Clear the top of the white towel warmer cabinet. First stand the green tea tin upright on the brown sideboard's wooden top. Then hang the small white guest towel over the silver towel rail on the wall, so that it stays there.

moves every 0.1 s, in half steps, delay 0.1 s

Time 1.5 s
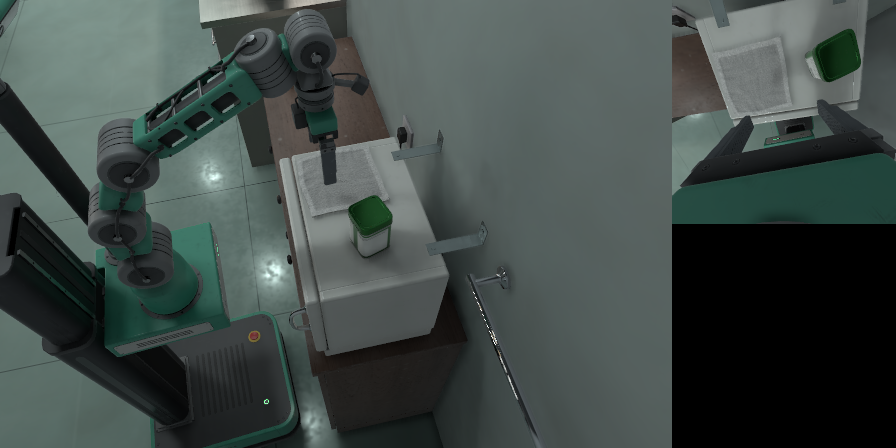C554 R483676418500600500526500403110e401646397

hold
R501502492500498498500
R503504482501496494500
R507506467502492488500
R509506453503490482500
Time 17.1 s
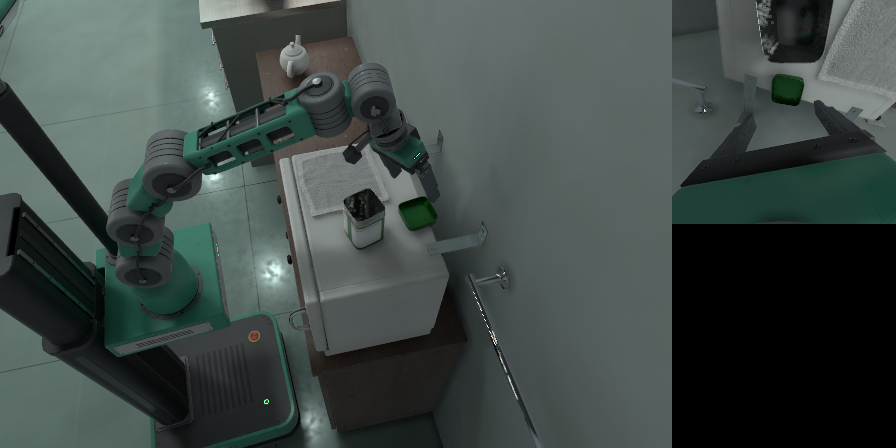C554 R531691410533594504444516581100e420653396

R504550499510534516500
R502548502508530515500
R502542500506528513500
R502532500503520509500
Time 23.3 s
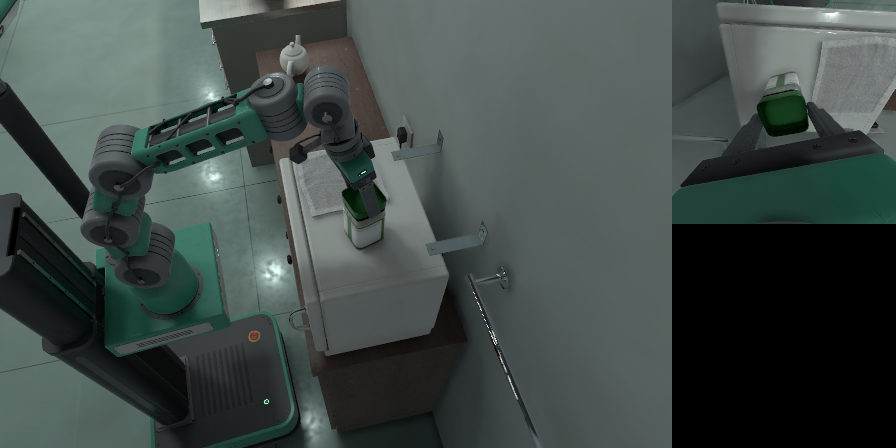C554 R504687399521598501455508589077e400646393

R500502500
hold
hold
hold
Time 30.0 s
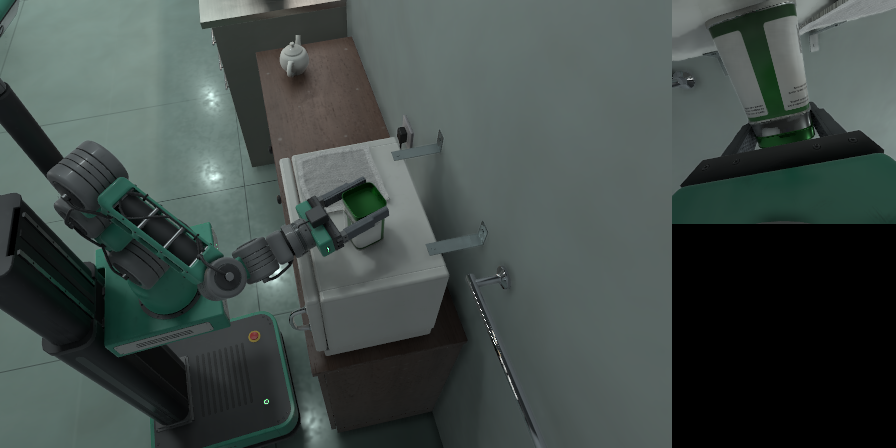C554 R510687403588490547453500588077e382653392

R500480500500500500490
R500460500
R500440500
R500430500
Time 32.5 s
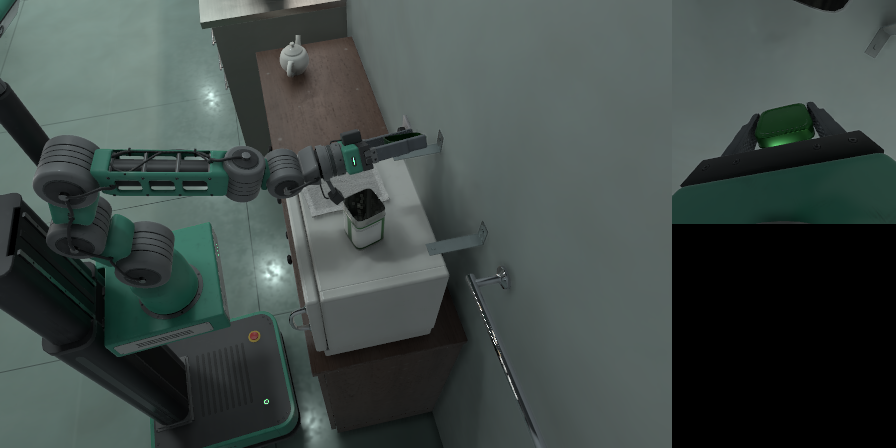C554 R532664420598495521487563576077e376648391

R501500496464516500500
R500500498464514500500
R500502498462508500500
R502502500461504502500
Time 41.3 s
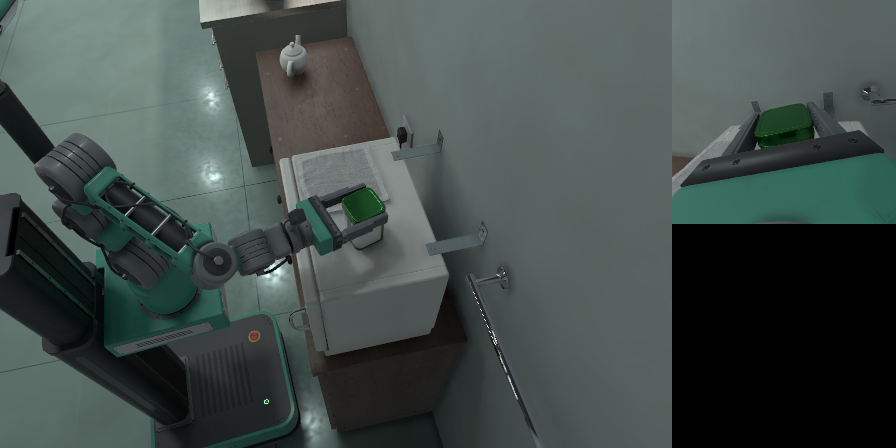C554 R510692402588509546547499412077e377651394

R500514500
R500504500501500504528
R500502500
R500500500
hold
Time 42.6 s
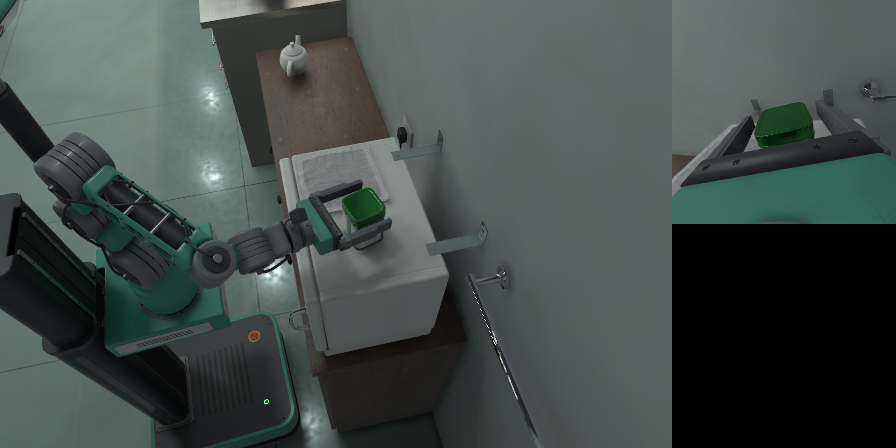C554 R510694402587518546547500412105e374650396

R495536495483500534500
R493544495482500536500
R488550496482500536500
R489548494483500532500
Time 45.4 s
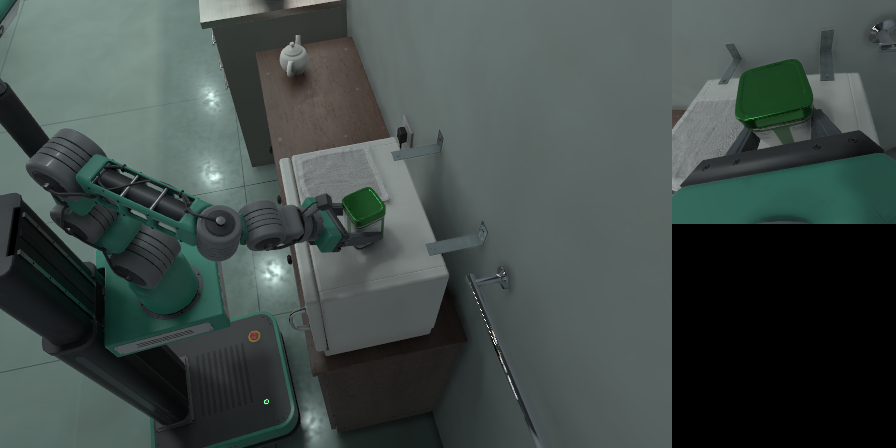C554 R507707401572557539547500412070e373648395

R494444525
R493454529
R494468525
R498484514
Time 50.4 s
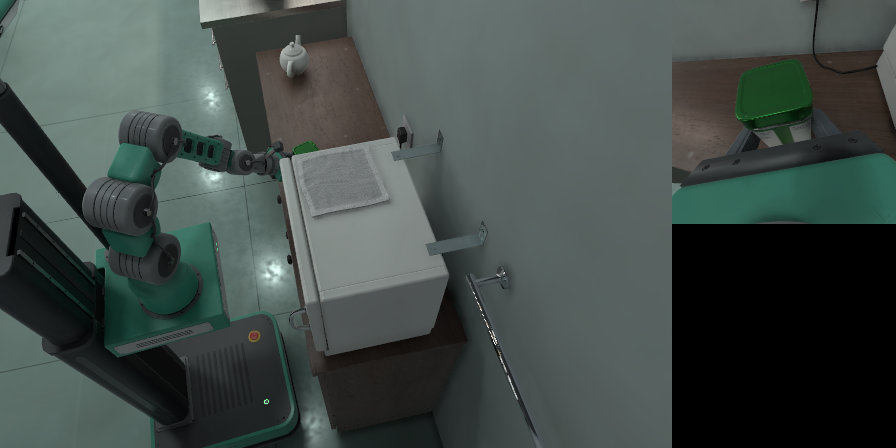C554 R467784509570557542551500414070e394672435

R498546500
R498542500
R500532500
R500520498
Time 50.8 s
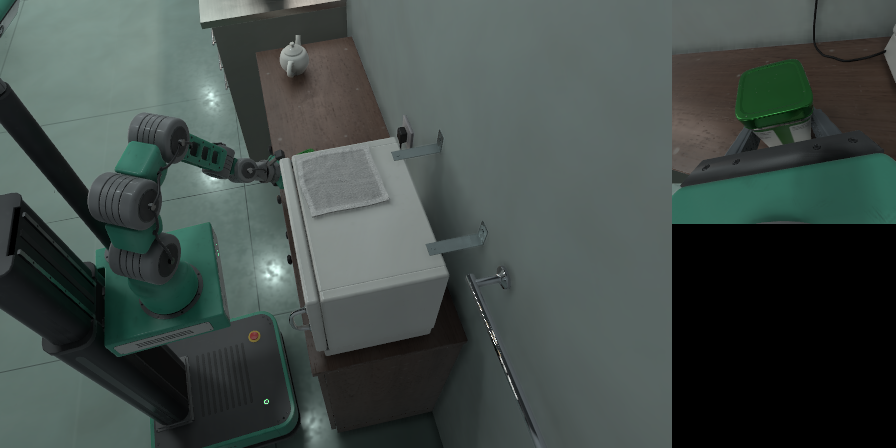C554 R467793510570557542551500414070e395677439

R500514498
R500506500
hold
hold
R500500500500500500500
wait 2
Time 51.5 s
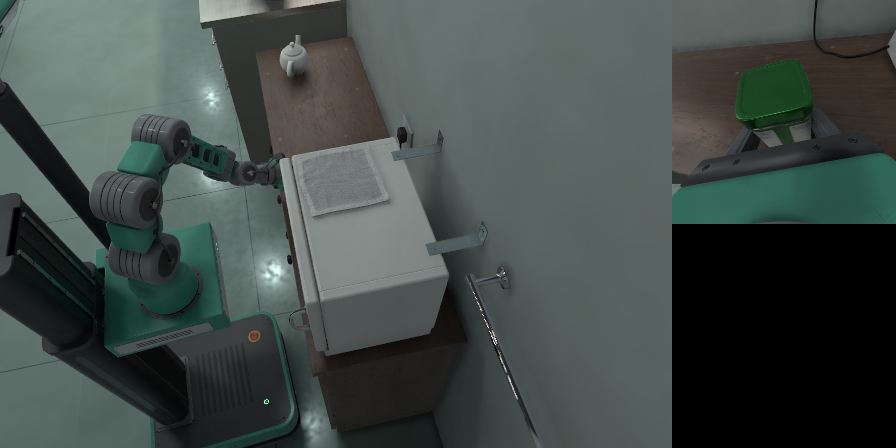C554 R467794510571557542551500414070e395679440

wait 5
R500500500500500500540
hold
hold
hold
hold
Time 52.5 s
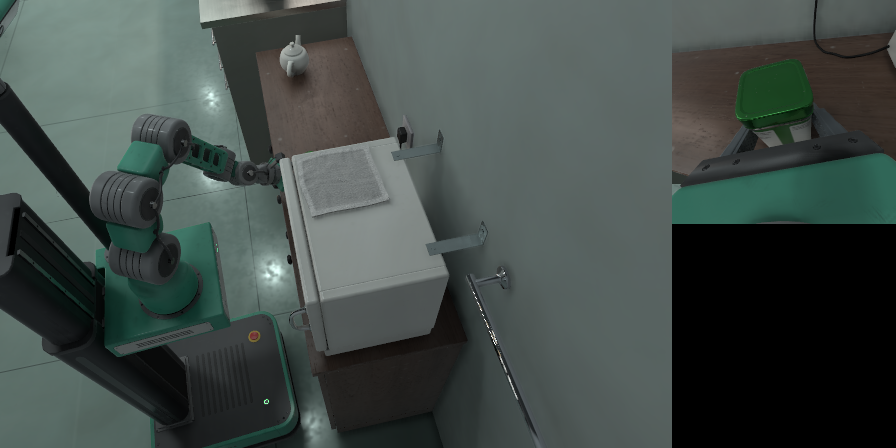C554 R467794510571557542551500414088e395679440

hold
hold
hold
R498496498
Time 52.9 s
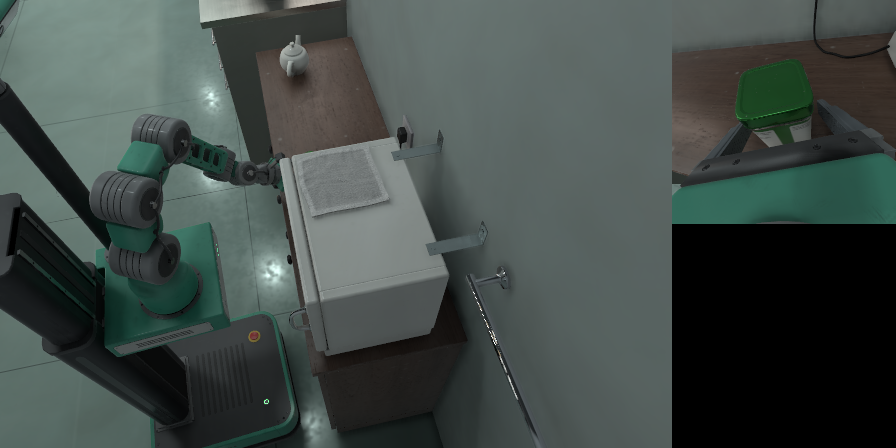C554 R467794510571557542551500414110e395679440

R493486495
R485470490
R474446486
R467424481500500502500
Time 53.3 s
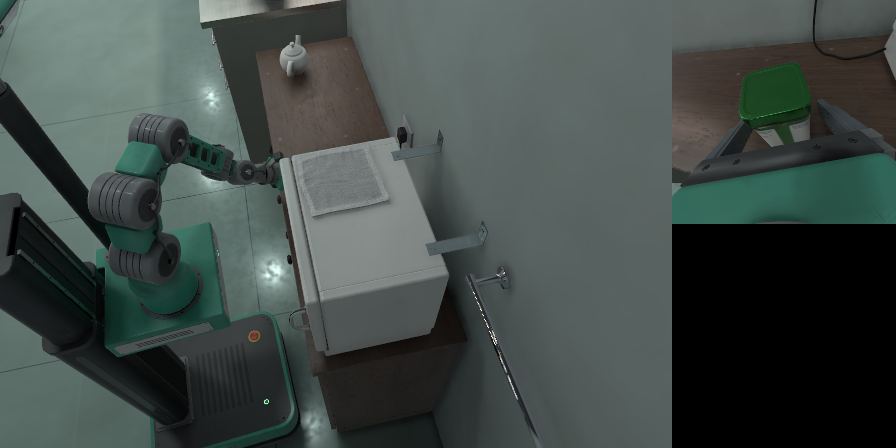C554 R465790508571557542552500414110e393674436

R463408478498498502500
R463398478494494501460
R469396481487486504460
R478398486481480507460
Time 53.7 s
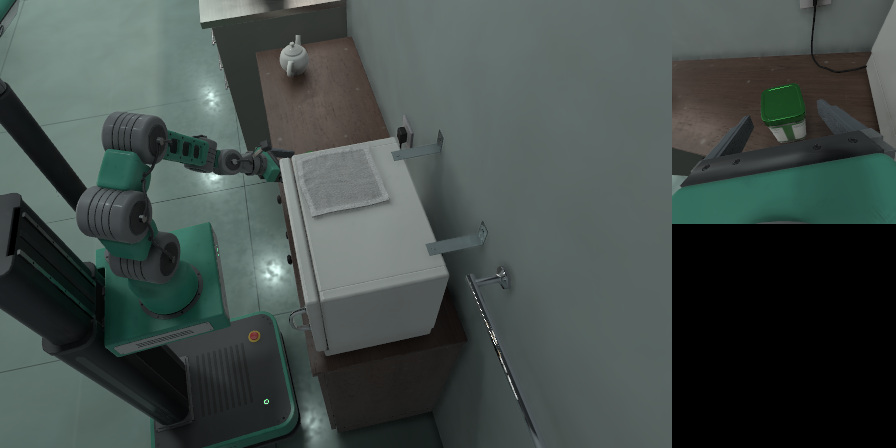C554 R457772504569559543554498416110e388659420

R487406492476476508500
R493418495474472508460
R496426497474470508460
R498430498476470510460
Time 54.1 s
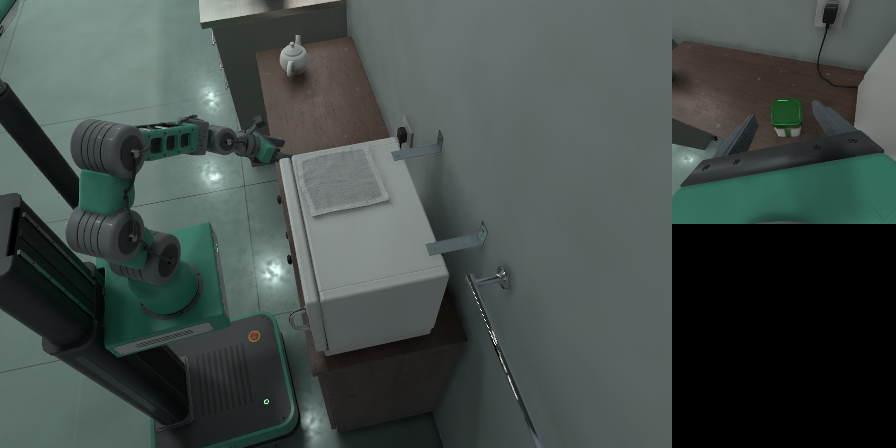C554 R455754502558569544568489428085e386651404

R498428498478470511460
R501428496478468511460
R502428490476468510463
R504428486476470510500
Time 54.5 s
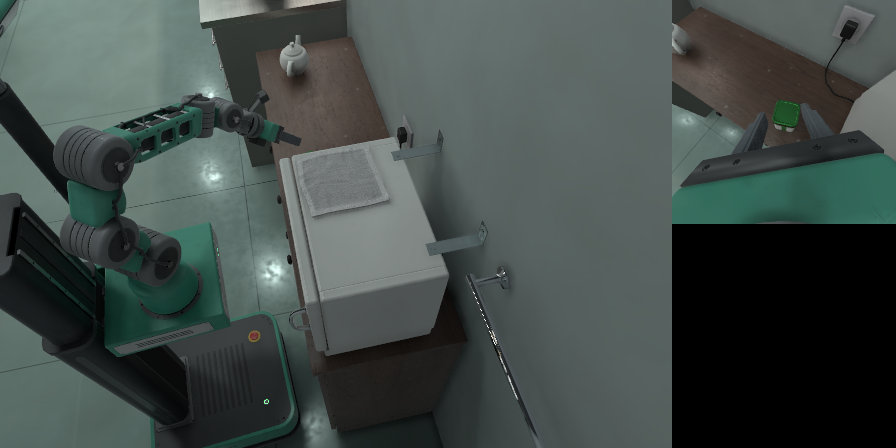C554 R455738501541580543585483450045e384647397

R507426481476472510500
R510424473476472508500
R516422464474472508500
R517422456472474510500
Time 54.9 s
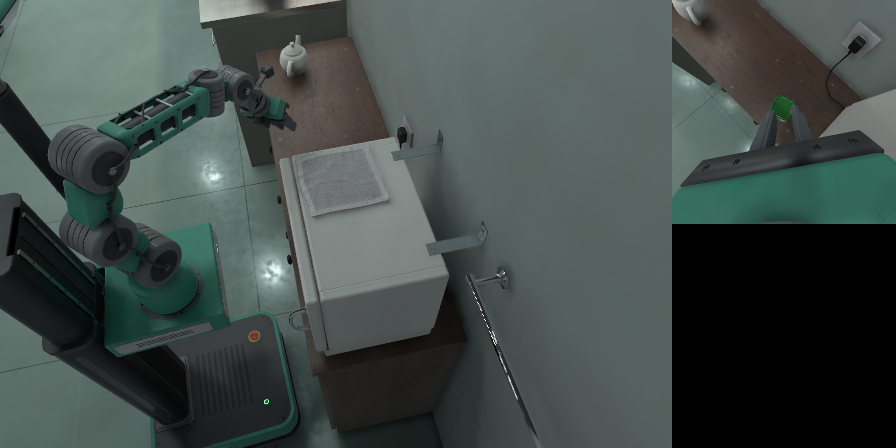C554 R456722495529589536594482471026e384645396

R522422449470474509500
R525424441470476509500
R529428430470476509500
R531436420470476509500
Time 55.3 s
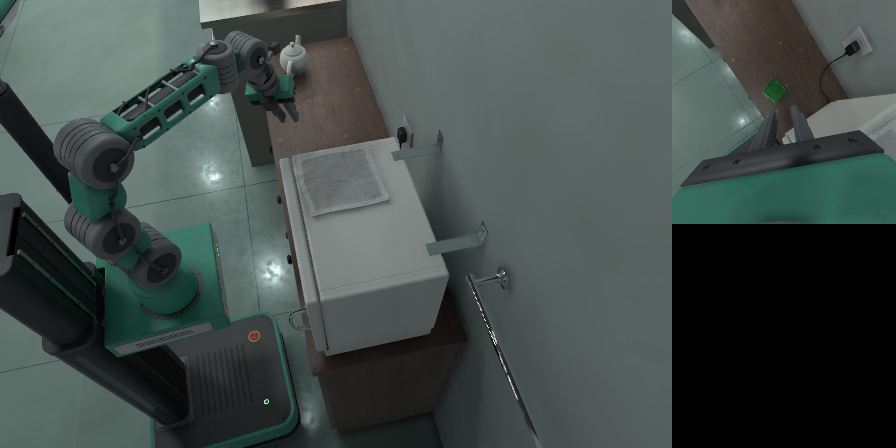C554 R460708486519595523598483489026e388644399

R533452408472476512500
R531468395476478512500
R530494389482480509500
R528510387487482508500
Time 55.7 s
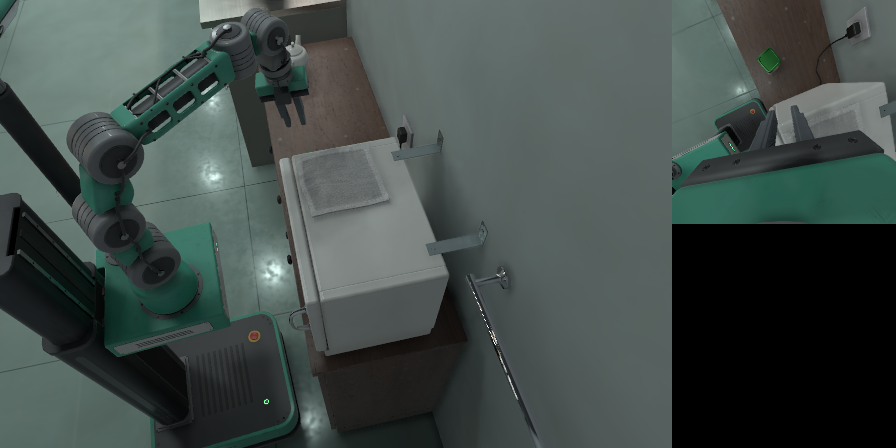C554 R467699466509599508599490508026e391644399

R526522387489484508500
R525526391491488509500
R522524400493490507500
R519520416495492505500
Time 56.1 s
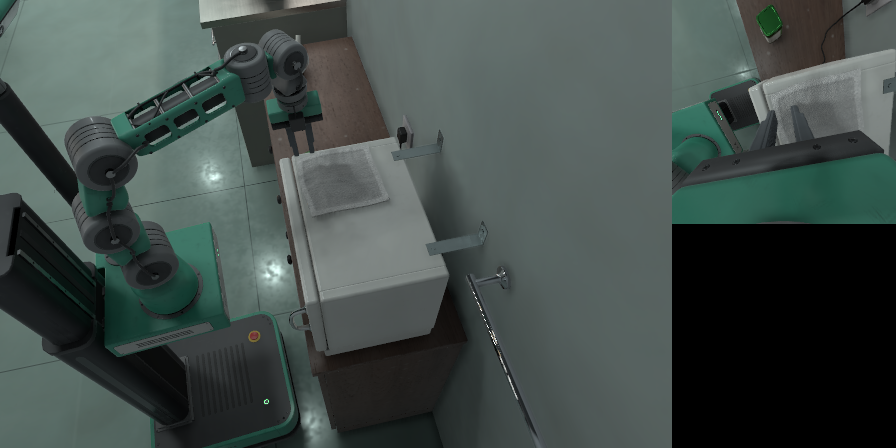C554 R471704444503600502598497520026e389644396

R513514441495494503500
R510510463495496503500
R505504483
hold
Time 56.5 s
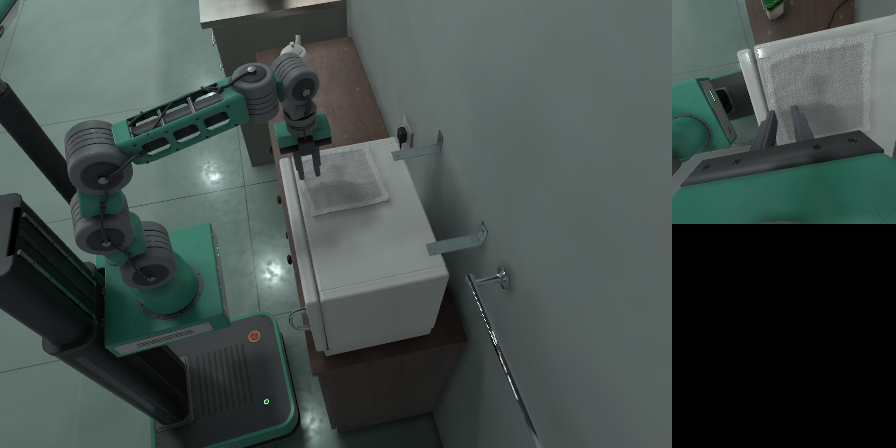C554 R474706433500600500597500524026e389644395

hold
hold
hold
hold
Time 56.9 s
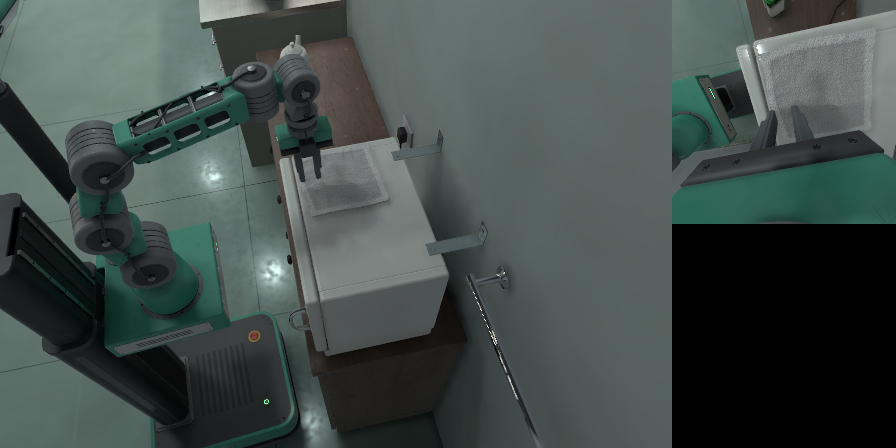C554 R474706433500600500597500524026e389644395

hold
R500502500
R500510500
R500522500
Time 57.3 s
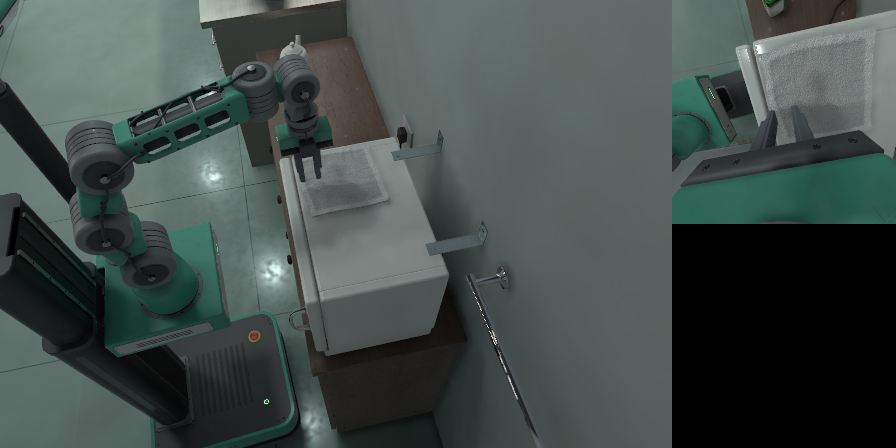C554 R474707433500600500597500524026e389644395

R500530502500502500500
R500532502
R500528502
R500524500
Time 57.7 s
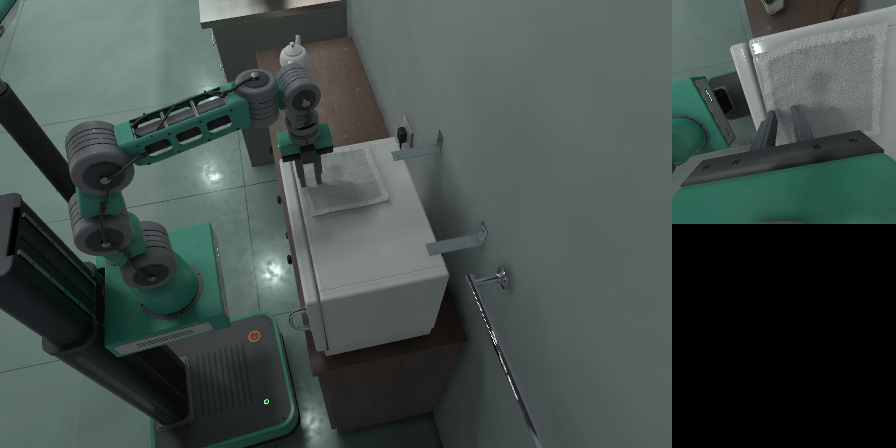C554 R474713433500600500597500523026e389645395

R500518500
R500512500
R500508500
R500508500
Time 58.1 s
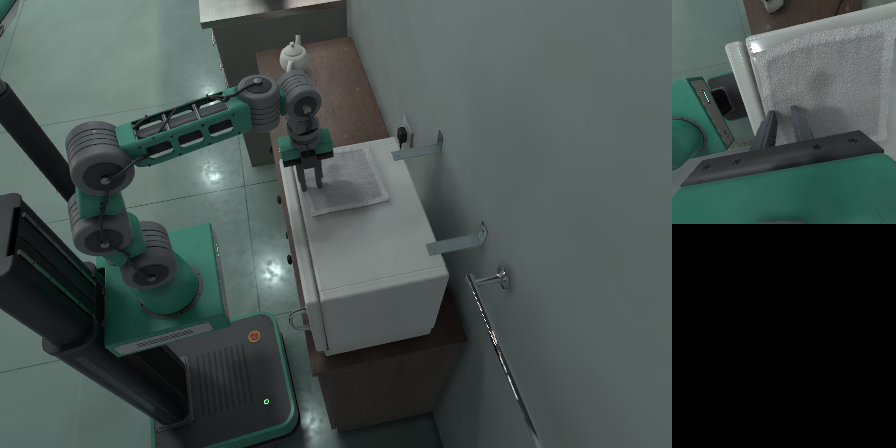C554 R474716433500600500597500523026e389645395

R500508500
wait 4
R500506500500500500490
R500506500500502500490
R500506500500502502490
hold
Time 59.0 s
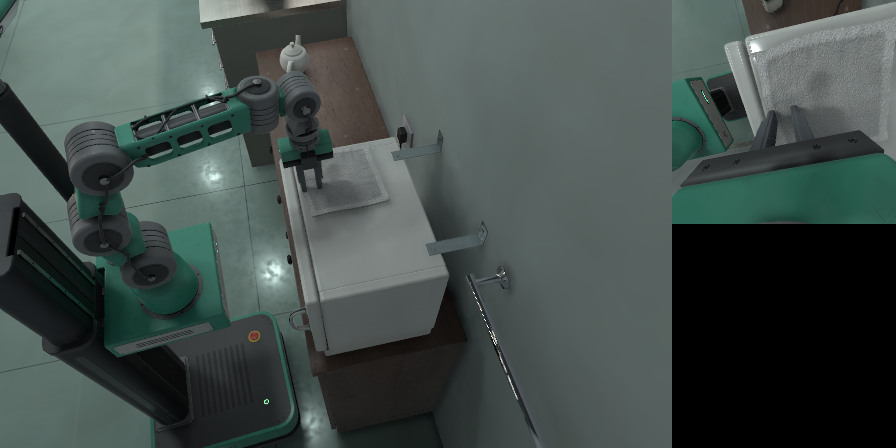C554 R474716433501600500597499522026e389645395

hold
R500506500500500500490
R498506500500500500492
R498506500500500500492
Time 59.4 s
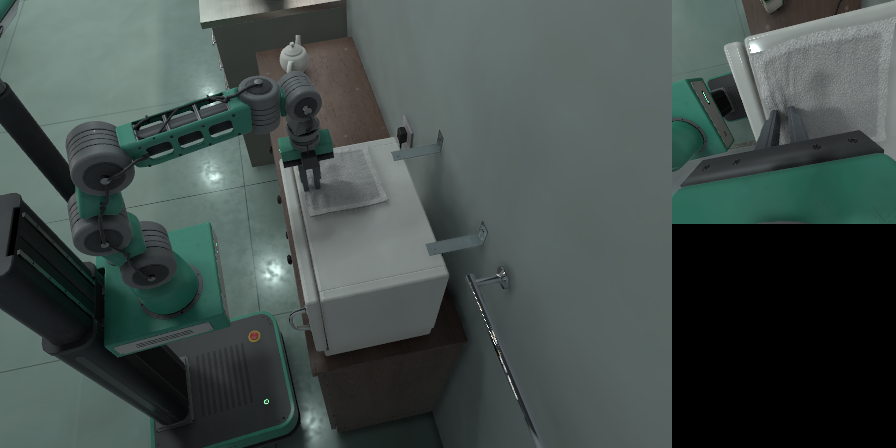C554 R474716433500600500598500522016e389645395

R500506500500500502492
hold
hold
hold
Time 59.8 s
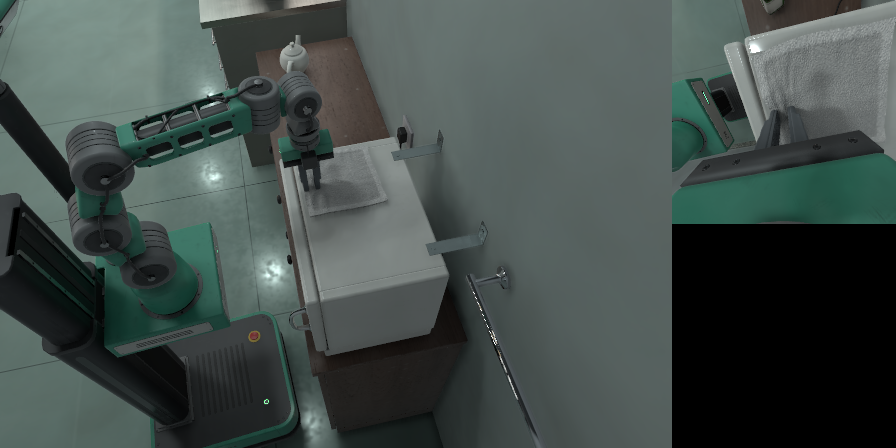C554 R474716433500600500598500522016e389645395

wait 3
R498506500
hold
R498504500500500500495
R500500500
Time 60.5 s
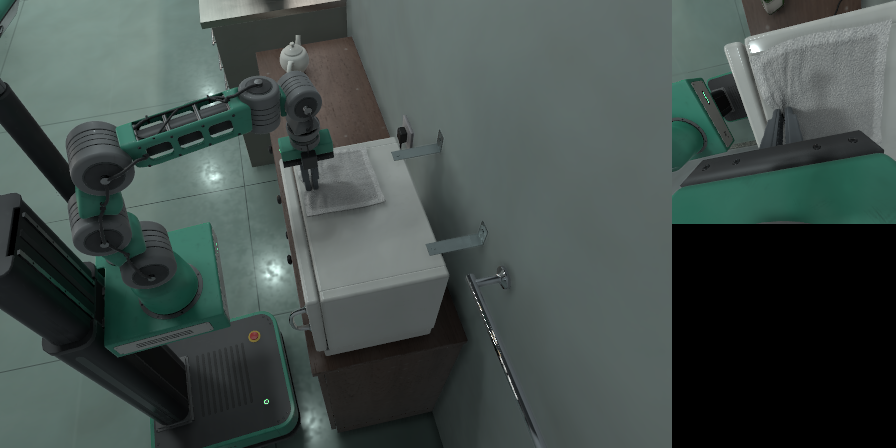C554 R474716433500600500598500522007e389645395

R504488501502498498500
R510472500503498494500
R519444497506498487500
R530422493507500479500
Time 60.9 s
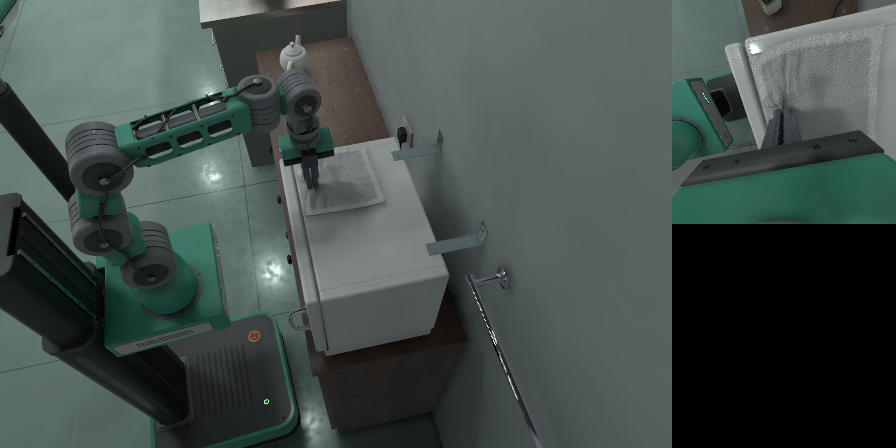C554 R476710433504600502597495523003e388645394

R543410484511502471500
R554410478512504465500
R559412475512504463500
R559414473512506463500
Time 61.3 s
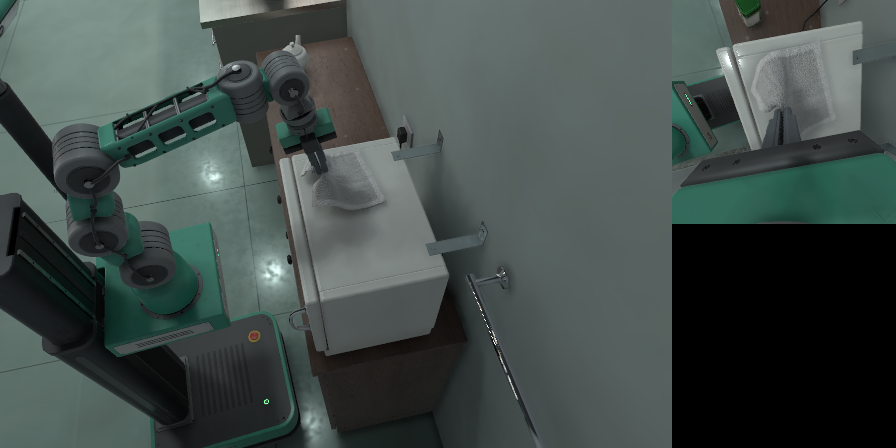C554 R484694430523597509595476521003e382644392

R559416471510506461500
R557418471508504461500
R551426472506504464500
R544436477505504470500
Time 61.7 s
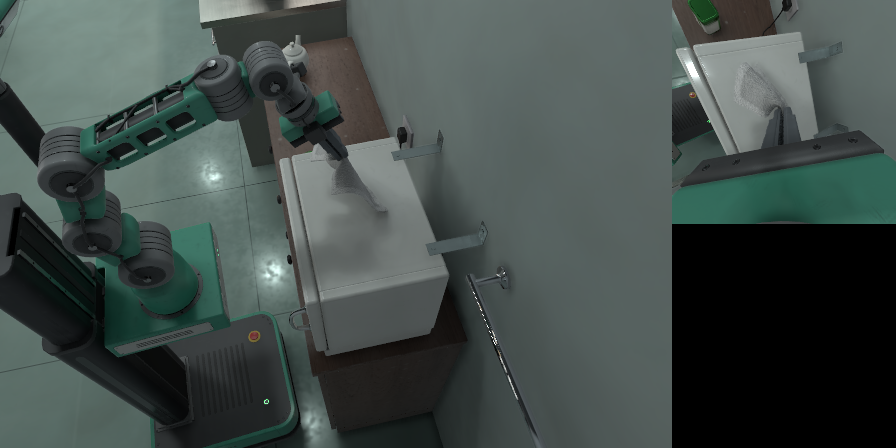C554 R496677425547587514586451515003e378644391

R533452483503504478500
R522468489502502484500
R511484496
R502496498
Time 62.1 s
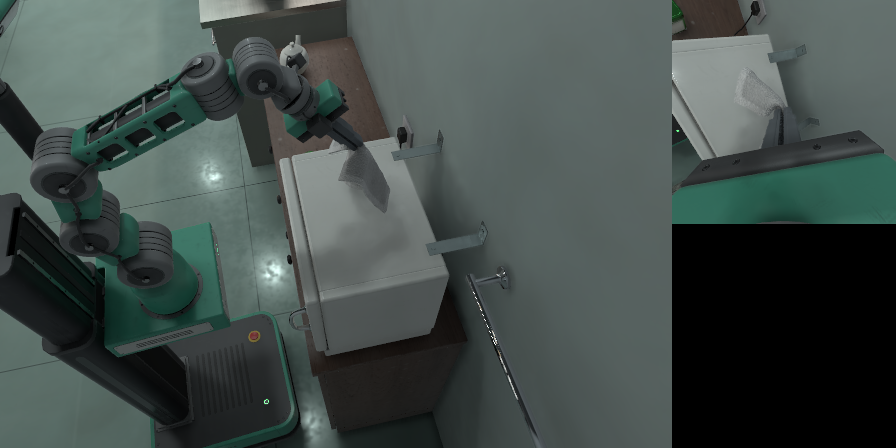C554 R502669421559579515578439512003e376644391

hold
hold
hold
hold
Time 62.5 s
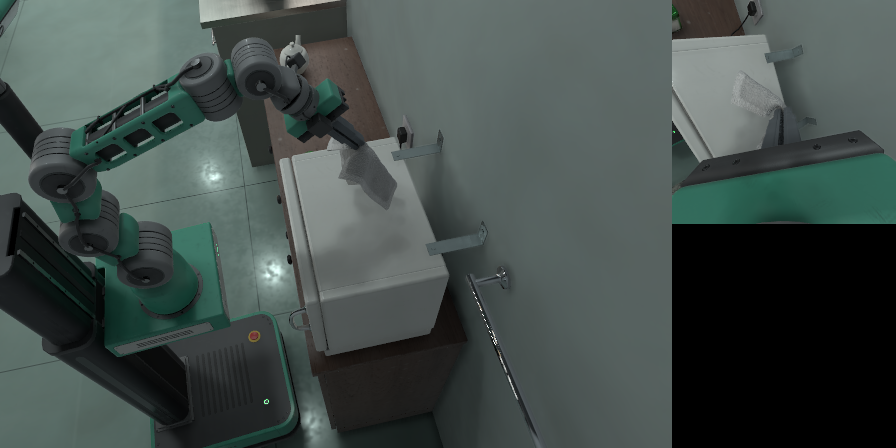C554 R502668421559579515578439512003e376644391

hold
hold
hold
hold
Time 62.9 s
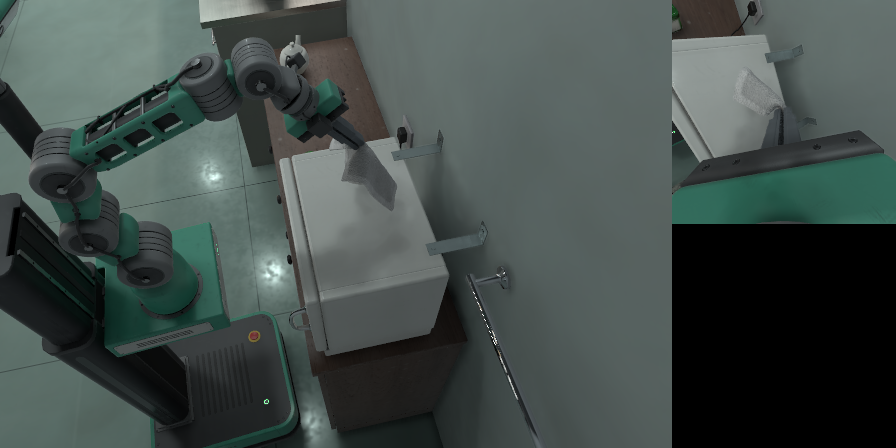C554 R502668421559579515578439512003e376644391

hold
R510496485503502496500
R521494467505506493500
R533492442506508487500
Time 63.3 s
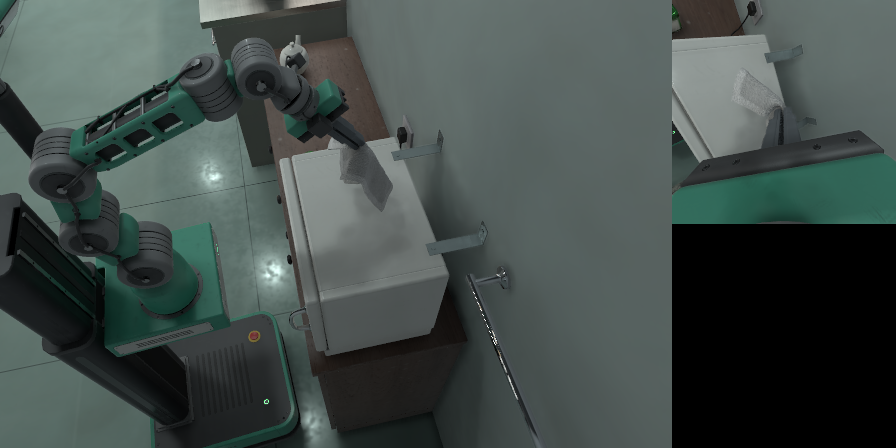C554 R504668420560578515578438511003e376644391

R544490426509508483500
R552486413509510479500
R560486404510510477500
R562484400508510475500
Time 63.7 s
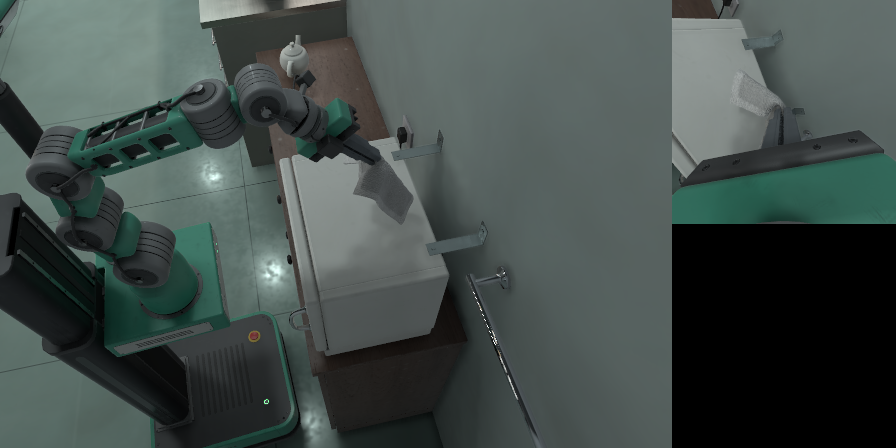C554 R515665402571568516569428501003e377644392

R561484398508508475500
R561484396506508475500
R561482396504508474500
R561482398502506474500
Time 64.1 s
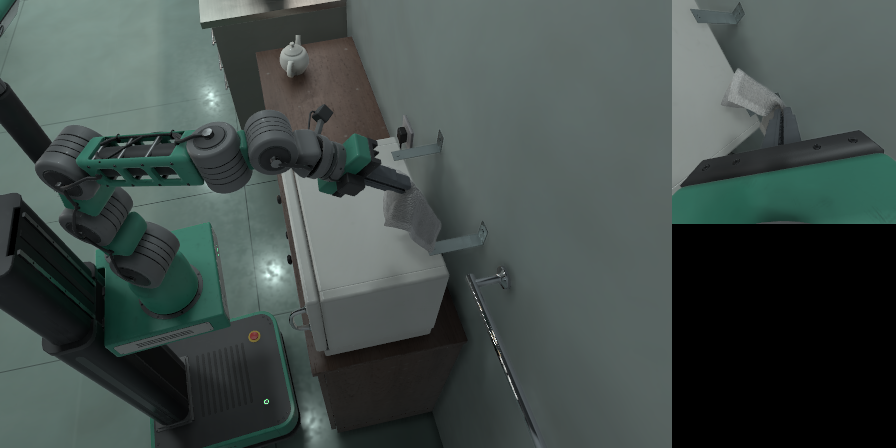C554 R527662381582555515556417495003e384644391

R561482398500504474500
R561484398500504474500
R561484398498502473500
R560484400496500473500
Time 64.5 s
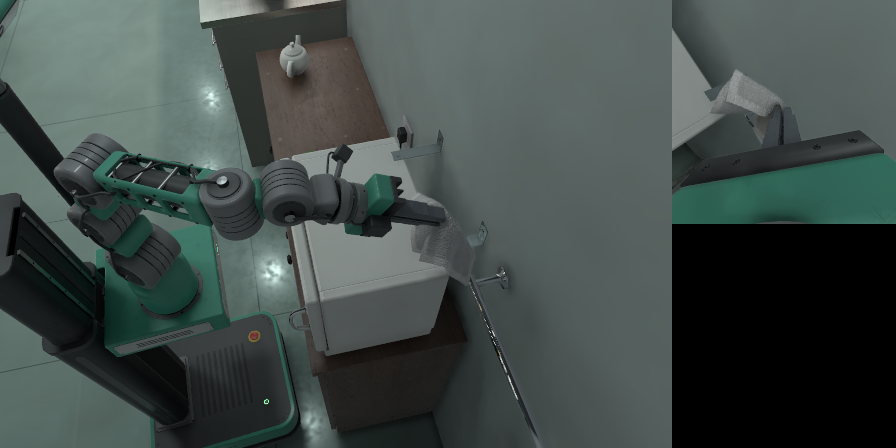C554 R539659361591540513541409494003e395645384

R562484400496500473500
R570488406496498475500
R576492413496496477500
R587496423493494479500
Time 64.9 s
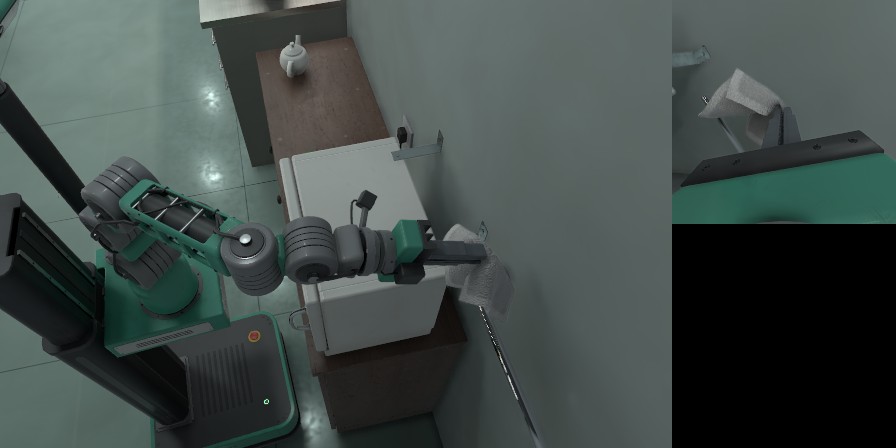C554 R551656344595527513528404497003e410652372

R590500431493492481500
R584514444495492483500
R570532454496492485500
R543554474
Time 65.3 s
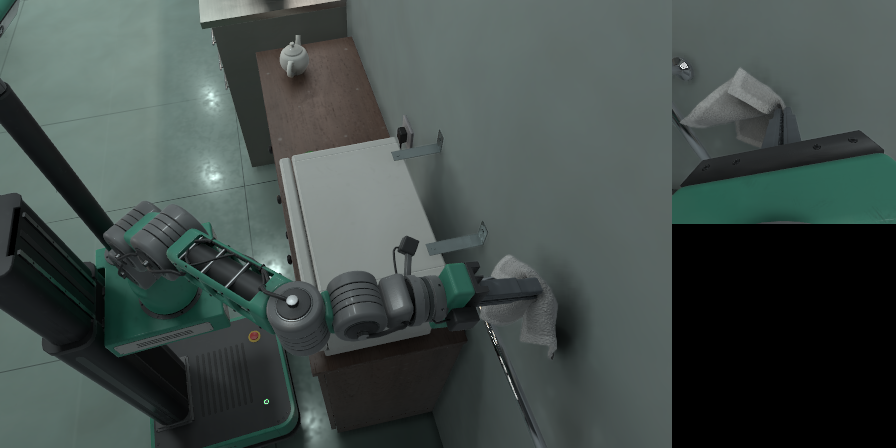C554 R568658330597517518517401502003e428668356

R520570491
R504576503
R500580502
R500584500500500500500
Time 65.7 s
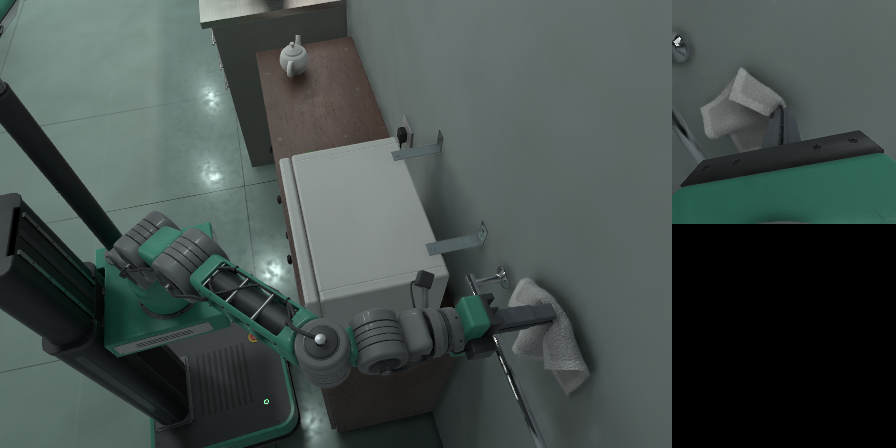C554 R572674328597514519514401502003e428671356

R496580499
R488572500500500498500
R478568497501500496500
R463552492501498492500
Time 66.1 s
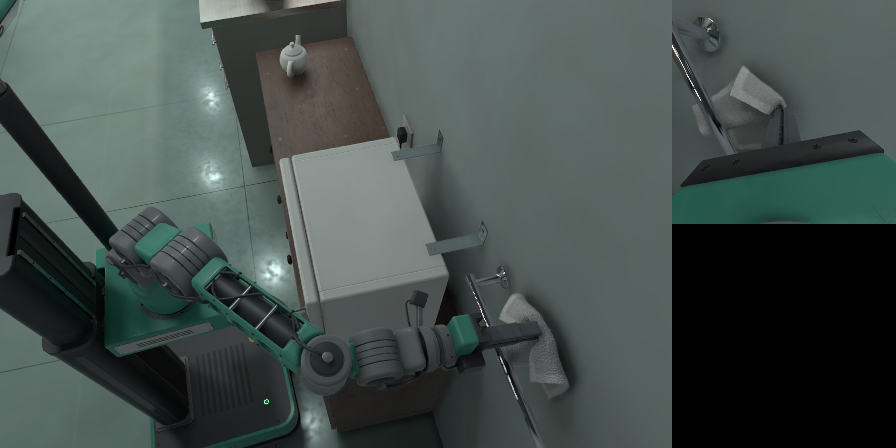C554 R570688328597513519513401502003e427671356

R449538490502498490500
R441524489502500490500
R441522491502500490500
R445526491502500490500
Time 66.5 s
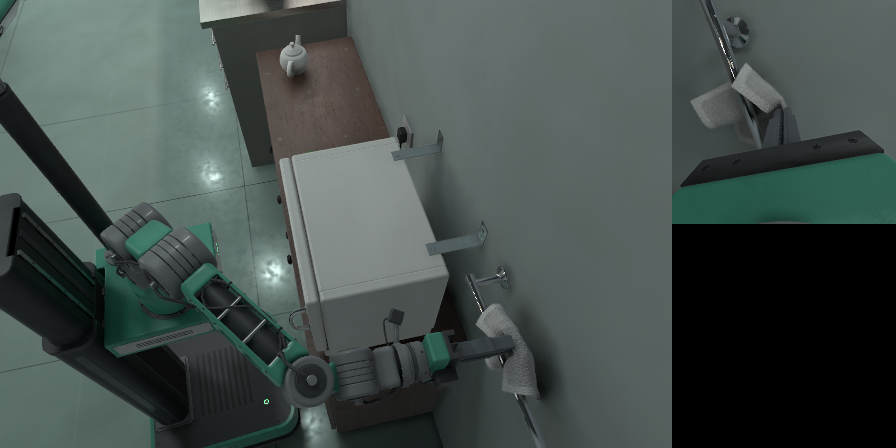C554 R560695326598507519506400501003e421669356

R451532488502498490500
R465540492501498492500
R478546497
R494550499500500498500
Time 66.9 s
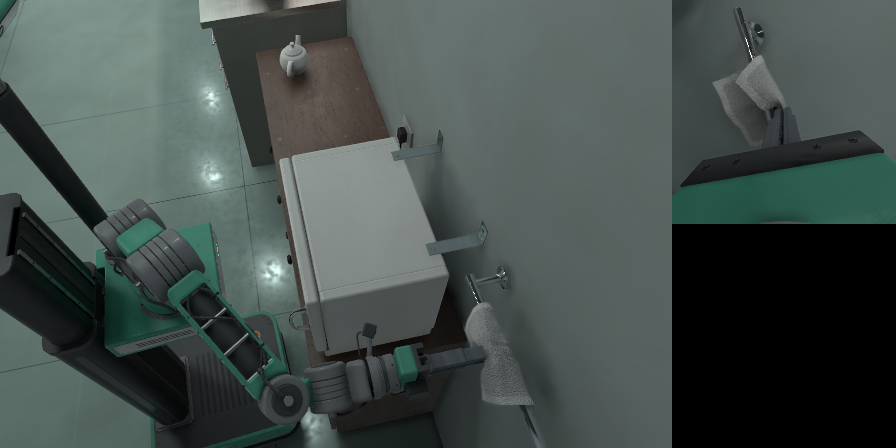C554 R551704324598501519501400500003e418671354

R502550500500500498500
R504552501
R506552501
R504542501
